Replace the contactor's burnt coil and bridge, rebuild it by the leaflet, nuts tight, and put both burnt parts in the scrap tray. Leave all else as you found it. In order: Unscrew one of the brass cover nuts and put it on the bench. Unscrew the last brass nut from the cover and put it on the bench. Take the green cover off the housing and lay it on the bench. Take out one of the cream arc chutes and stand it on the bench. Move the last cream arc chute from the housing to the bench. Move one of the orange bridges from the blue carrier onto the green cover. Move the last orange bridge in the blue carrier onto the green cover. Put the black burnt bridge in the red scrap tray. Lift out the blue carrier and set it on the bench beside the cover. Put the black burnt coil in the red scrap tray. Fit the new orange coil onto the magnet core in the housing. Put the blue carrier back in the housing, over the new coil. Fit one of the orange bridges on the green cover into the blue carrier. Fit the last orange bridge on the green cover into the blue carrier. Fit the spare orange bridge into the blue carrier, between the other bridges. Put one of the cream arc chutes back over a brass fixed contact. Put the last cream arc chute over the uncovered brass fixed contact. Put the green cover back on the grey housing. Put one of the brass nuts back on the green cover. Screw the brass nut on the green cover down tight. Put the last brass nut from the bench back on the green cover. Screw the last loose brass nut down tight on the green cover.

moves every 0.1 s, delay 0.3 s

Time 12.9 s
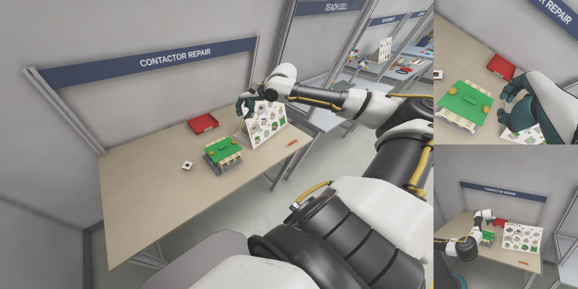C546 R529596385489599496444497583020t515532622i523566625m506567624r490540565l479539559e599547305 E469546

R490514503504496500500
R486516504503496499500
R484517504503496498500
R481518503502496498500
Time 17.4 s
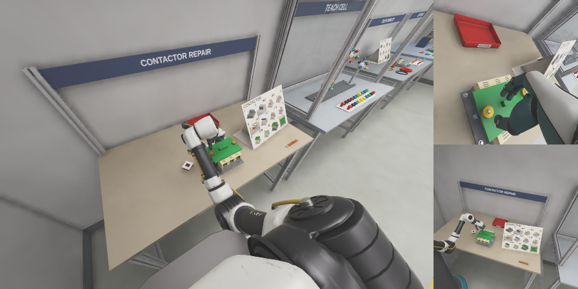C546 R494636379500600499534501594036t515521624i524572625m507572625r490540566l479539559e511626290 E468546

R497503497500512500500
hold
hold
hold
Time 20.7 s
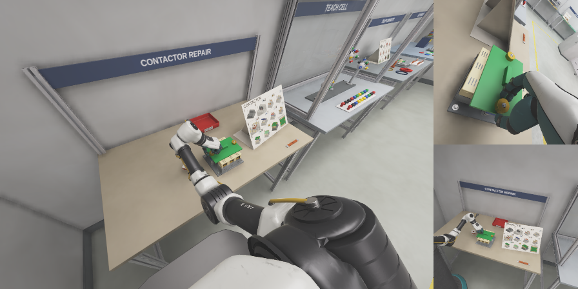C546 R492650378500600500593500537026t515526624i524567626m507567625r490540566l479539559e500618296 E468546

R500498499500485500500r500500497
R500498499500469500500t501523492i498489497m500491497r500500497l501501498
R500498499500453500500r500500497l500500498
R501498498501445500500r500500497l500500498
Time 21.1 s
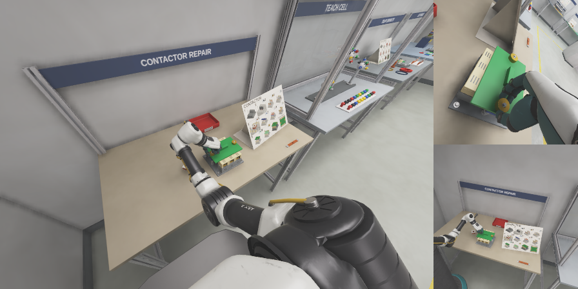C546 R493650378500600499589500545019t516530624i524565625m506564624r490540563l479539557e501619295 E468546

R501498498501443500500
R501498499500443500500r500501498l500501498
R501498499500442500500
R501498499500442501500
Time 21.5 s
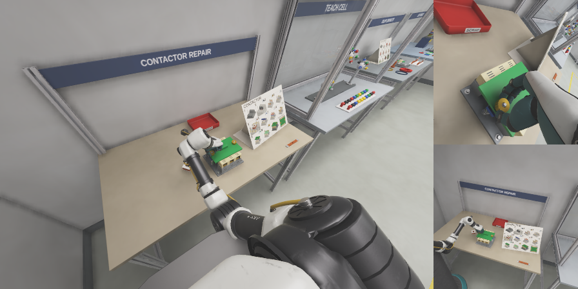C546 R493650378500600500545500589019t516530624i523565625m506564624r490540559l479540554e508627286 E468546

R501498499500442501500i498488496r499501499l500501498
R500498499500443500500
R500498499499443500500
R500498499499442501500r500501499
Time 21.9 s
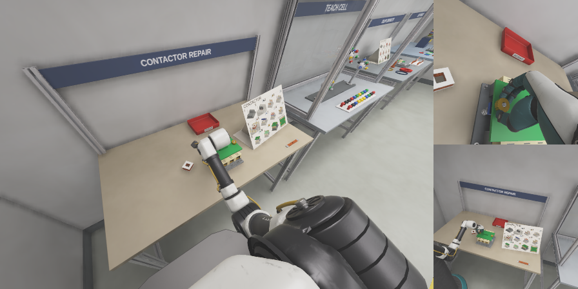C546 R493650378501600500468500595019t516530624i524565625m506564625r490541558l479541552e525631286 E468546

R501498499499442501500
R501498499499443501500
R500498499499446500500
R500498499499464500500
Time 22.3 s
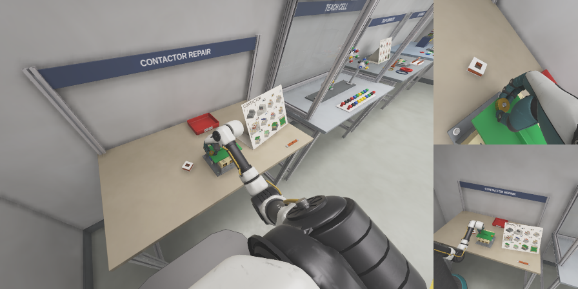C546 R492650378501600501410500544019t516530624i523565625m506564625r490542556l478541551e542626297 E468546

hold
hold
hold
Rt500519494i499489497m500492497r500501499
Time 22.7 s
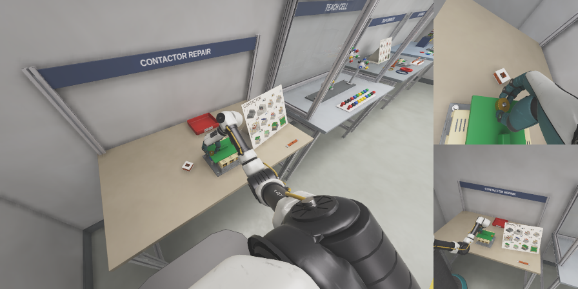C546 R493650378500600500401500484019t516530624i523565625m506564625r490542556l478541551e539616310 E468546

R500498498t500515495i499491497m500493497
R500498498500501500500t500505499i500497499m500498499r499500500
R500498498500506500500t500499500i500501500m500501500r500499500
R500498498500525500500t501497500i500503500m500503500
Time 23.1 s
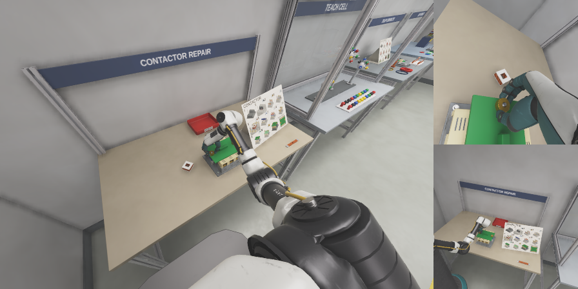C546 R493650378500600500401500484019t515530624i524565625m506564625r490543556l478541551e539616311 E468546

R500498498500545499500i499503500
R500498497500557500500
R499498497501559500500t500499500
R498499498501559500500
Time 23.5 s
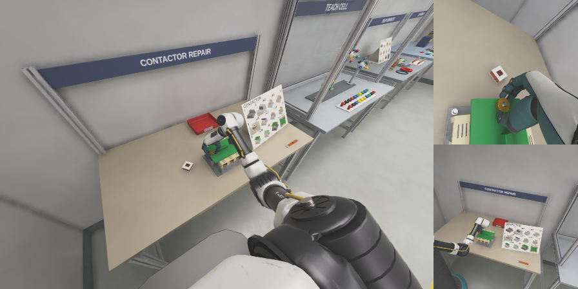C546 R493650377501600500400501506025t515528624i524568625m506567625r490542556l478541551e541618308 E468546

R498499499501558500500
R498499499500558500500
R498499499500557499500i500499500
R499499499500558498500t500499500r500500501l500500501
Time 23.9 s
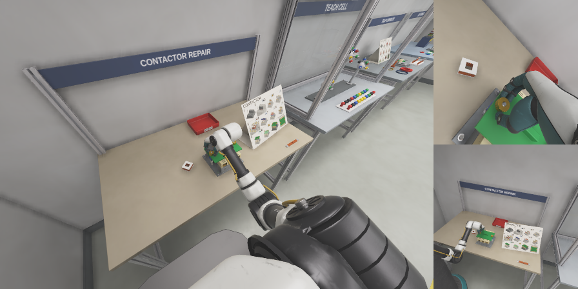C546 R492650378500600499436500576027t516527624i523569625m506568625r490542556l478541551e539628294 E468546

R498499499500560498500i501499500r500498503l501498503
R498499499500560499500t500499500m500501500r500499506l501497503
R497499499500559499500t500499500l500499504
R498499500500560498500i500501500m501501500r500500502l500500503
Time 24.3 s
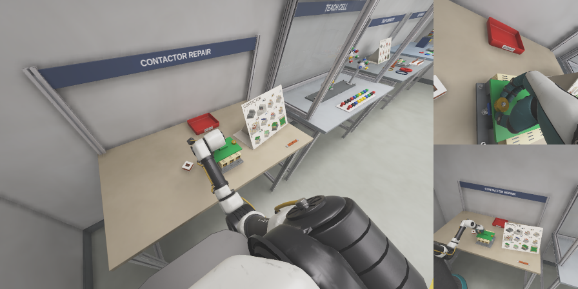C546 R493650378499600500510501599027t516526624i523569625m506568625r490542556l478541551e520631284 E468546

R498498500499559498500r500500502l500500502
R499497499499542499500r500500502l500500502
Rr500500502
R500498498500504500500r500500502l501500502
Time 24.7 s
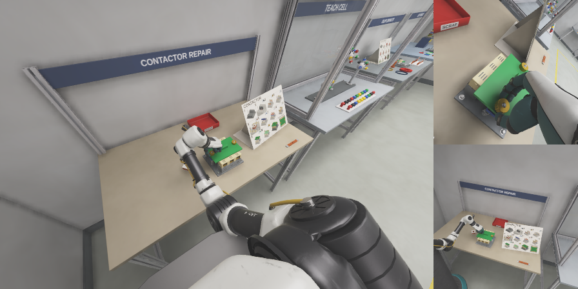C546 R493650378500600500580500560028t515525624i524568625m506569625r490541562l478539556e504624289 E468546

Rr500500502
Rl501500502
Rr500500501
Rl500500501
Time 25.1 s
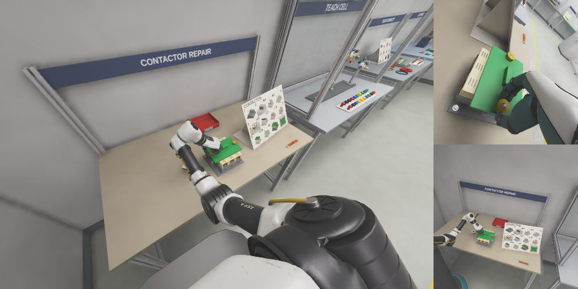C546 R493650378500600500593500536029t515525624i524569625m506569625r490541564l479539558e500618296 E468546

hold
R499499499
hold
hold
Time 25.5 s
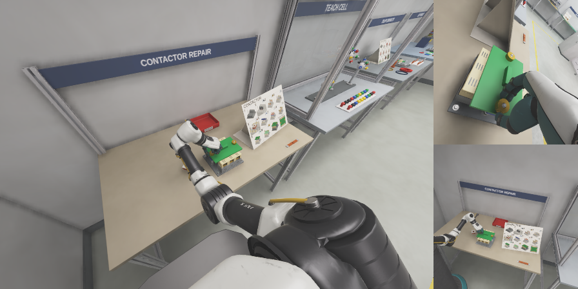C546 R492650378500600500593500537029t515525624i524569625m506569625r490541566l479539559e500618296 E468546

hold
R499498499500499500500t500503500i500496500m500496500
R499498499500497500500
R500498498500491500500i500496500m500496500
R500498498500483500500t499503500i500496500m500501500
R500498498500467500500t500502500i500499500m500499500
R500498498500453500500t500509498i499496499m500496499r500500498l500500498
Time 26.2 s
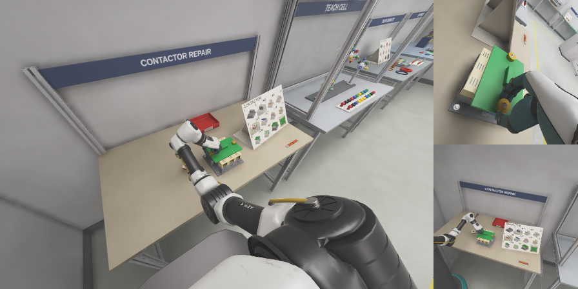C546 R492650378500600500592500538024t516527624i524566625m506567625r490541566l479539559e500618296 E468546

R501499498500444500500t501514496i499494498m499492497r500500497
R501498498501443500500t501515496i499493498l501500497
R501498498501443500500t500515496i499491498m500491497r500500497
R501498499501443500500r500500497l501501497
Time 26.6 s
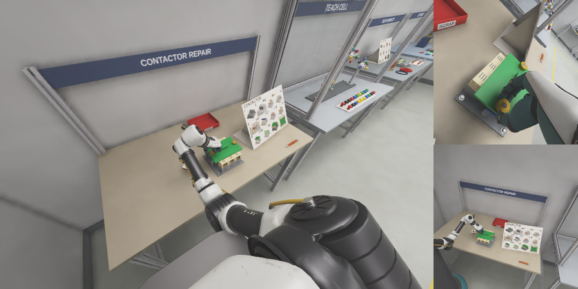C546 R492650378500600499569501572022t516528624i524565625m506566625r490541565l479539559e505624289 E468546

R501498499500442500500
R501498499500442500500r500500497l500500498
R501498499500442501500l500500498
R501498499499443501500t499515495r500501497l500500498
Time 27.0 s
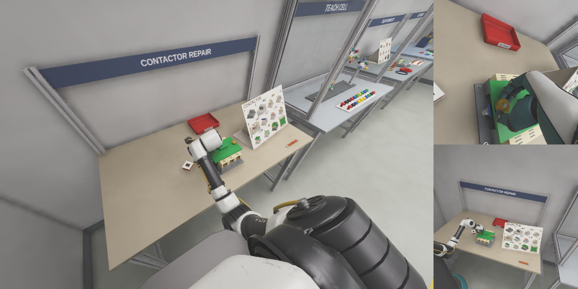C546 R492650378501600500498500600020t517529624i524564625m506565625r490541561l479539556e519631284 E468546

R501498499499443501500
R501498500499442500500
R501498500499443500500r499501499l500501499
R500498500499447501500
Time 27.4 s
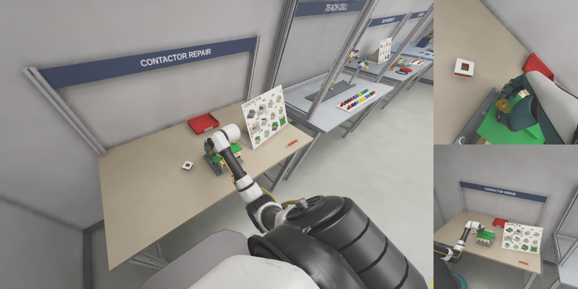C546 R492650378501600500427500568020t517529624i524564626m507565625r490541558l479540553e539628294 E468546

R500497500499464501500
hold
Rr500501499l500501499
R501498499500500500500
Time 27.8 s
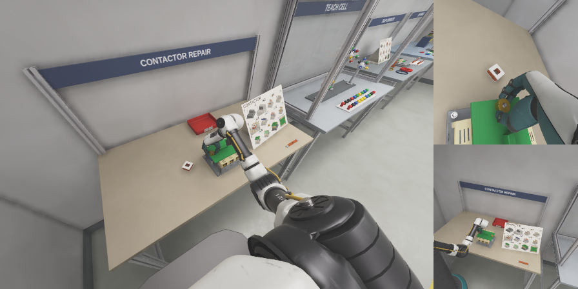C546 R492650378501600500400501498020t516529624i524564626m507565625r490542557l479541552e541618308 E468546

hold
hold
R500498499500501500500t499508498i499496499m500496499
R500498499500506500500t500499500i500499500m500499500
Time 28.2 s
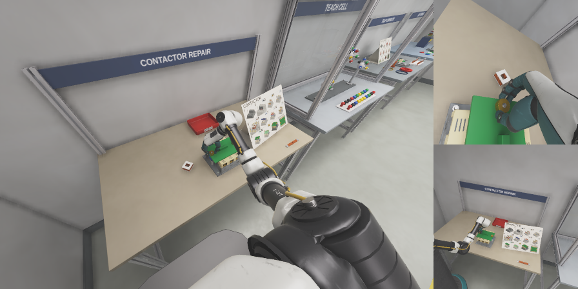C546 R492650378500600500401500484020t516529624i524564626m507565625r490543556l478542551e539616311 E468546

R500498499500525499500t500498500i500502500m500502500
R500499499500546499500t500497500i500504500m500503500
R500499498500557500500
R499498497500559500500t500499500
R498498497500559500500i500501500r500500501l500500501
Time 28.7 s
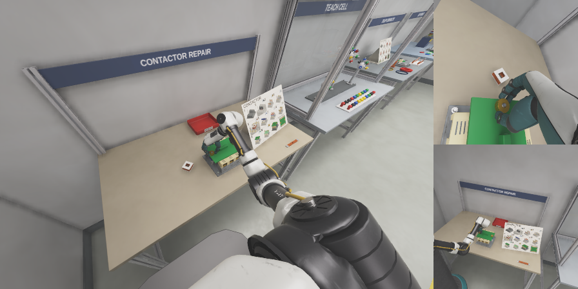C546 R492650378500600500400500497023t516527624i524566626m507566625r490543556l478542551e541618308 E468546

R498499498501558500500r500499502
R498500499501557499500l500499501
R498499499500558499500t499499501m500501500r500498506l501497504
R498499499500559499500r500500504l501497505
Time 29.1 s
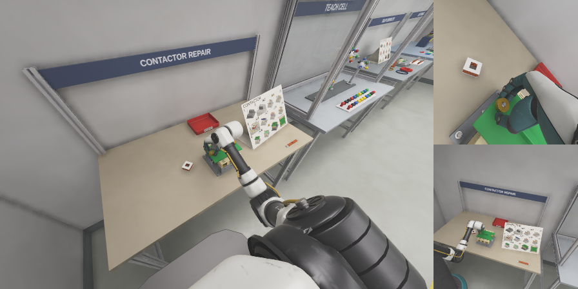C546 R492649378500600499428501570028t516526624i524569626m507568625r490543556l478542551e539628294 E468546

R498499499500560499500t499499500r500499503l501499505
R498500499500559498500r500500502l500500503
R498499499499560498500r500500502l500501503
R498499499499561499500r500500502l500500502
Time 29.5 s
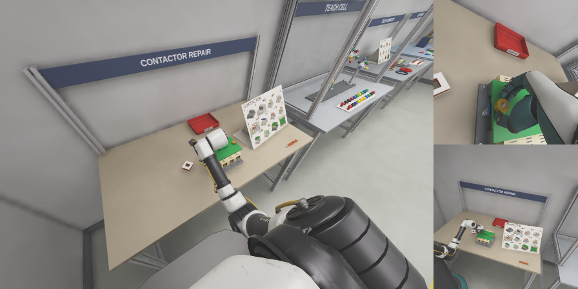C546 R493649378499600500500500600029t516525625i524569626m507569625r490541561l478539555e520631285 E468546

R498499499500558499500r500500502
R499498498500541499500r500500502
R500498498499519499500r500500502
R500498498499505499500r500499501
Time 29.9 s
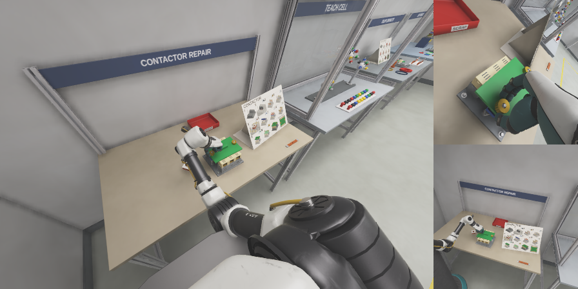C546 R492650378499600500574501568030t515524624i524569626m507569625r490541564l478539559e504624290 E468546

hold
hold
R499499499500499500500t500504500i500494500m500495500
R499499499500496501500
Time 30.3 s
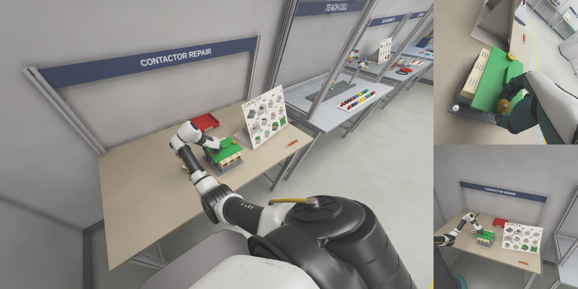C546 R493650378500600500593500536030t515524624i524569626m507569625r490541566l478539559e500618296 E469546

R499499498500491500500t500504500m500495499
R500498498500483500500t500501500m500499499
R500499498500467500500t500506499i499496499m500497499r500500499l501500499
R500499498500452501500t501511497i499493498m499495498r500500497l501500497
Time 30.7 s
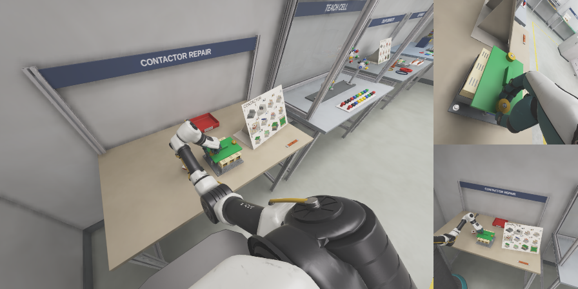C546 R492650378500600500592500538024t515527624i524565626m507566626r490540566l478539559e500618296 E468546

R500499498500444500500t501512497m499494498
R500498498500443500500t500513497i499492498m500493498r500500497l501500497
R500498498500443500500t499512497r500500497l501501498
R501498498500442501500l501501498
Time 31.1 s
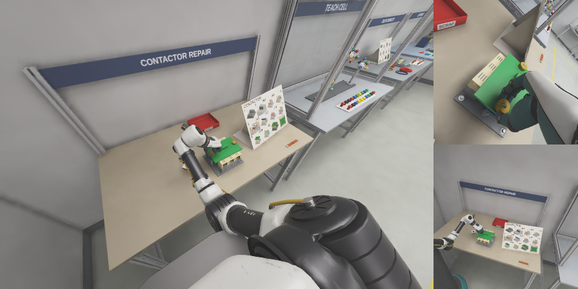C546 R492650378500600500569500572021t516528624i524564626m506565625r490540565l479539558e505625289 E468546

R501498498500442501500r500500497l500500498
R501498499500443501500
R500498499500442500500r500501497l500500498
R500498499500442500500
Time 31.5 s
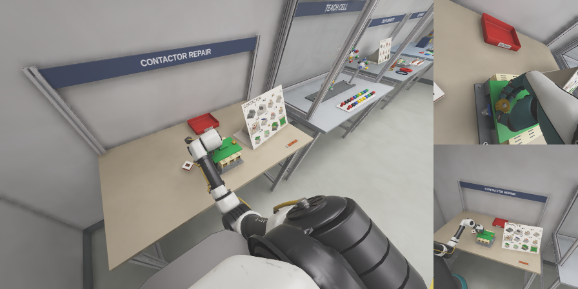C546 R492650378501600499497501600020t516529624i524564626m506564625r490540561l479540555e520631285 E468546

R501498499500443501500t499511497m500494498
R501498499499443501500t499510497i498493498m500495498r500501499l500501499
R501498500499442501500
R501498500499446501500t500509497i499494498r499501499l500501499
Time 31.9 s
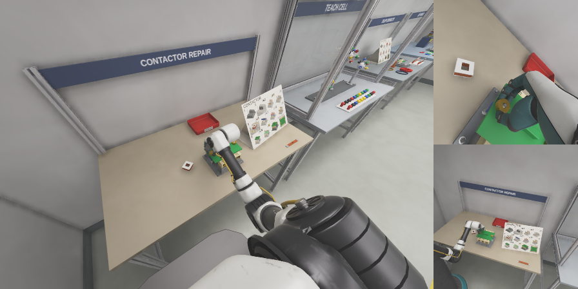C546 R492650378502600500427501568020t516529624i524563626m506564625r490540558l479540552e539628294 E468546

R501498500499465501500t500511497i499493498r499501499l500501499
R500498499499485500500t500512497i499492498m500494498
Rr500501499
R501497499r500501499
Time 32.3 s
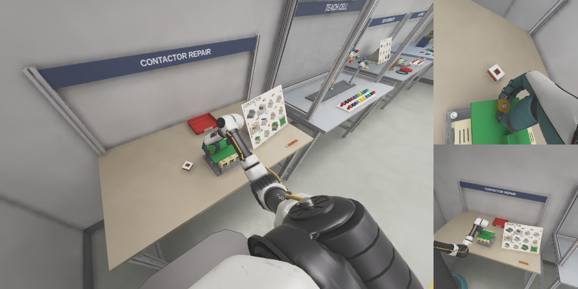C546 R492650378500600500400500497020t515529624i524564626m507564625r490541557l479541552e541618308 E468546

hold
R501498499500501500500t500506499i499496499m500497499
R500498499500502500500t500499500i500499500m500499500r500499500
R500498499500514500500t500498500i500502500m500502500
